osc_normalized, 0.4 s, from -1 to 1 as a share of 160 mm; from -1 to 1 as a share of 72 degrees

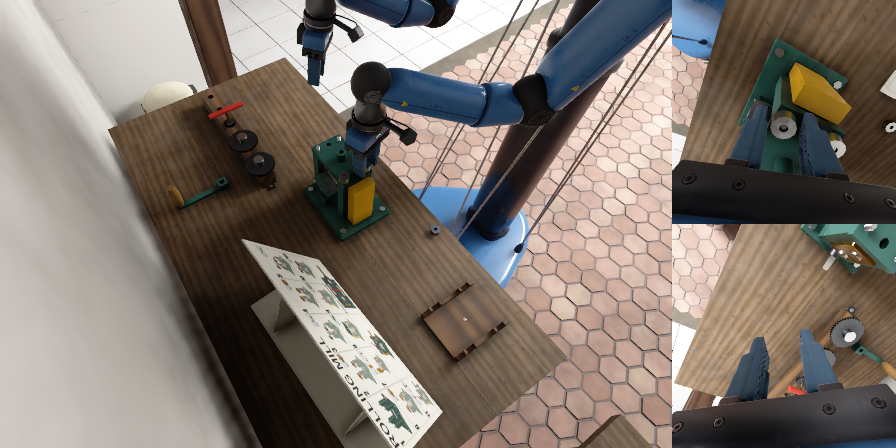R 512 -215 241, 12 0 -99, 61 79 7, 34. L 503 38 173, 0 0 -100, 90 43 0, 35. Base. Camera 806 559 880, -21 -49 -85, -91 42 -1

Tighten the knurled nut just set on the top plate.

[0.000, 0.000, 0.000, 0.000, 0.000, 0.000, 0.28, -0.002, 0.003, 0.001, 0.002, -0.002, 0.691, 0.26, 0.000, 0.000, 0.000]
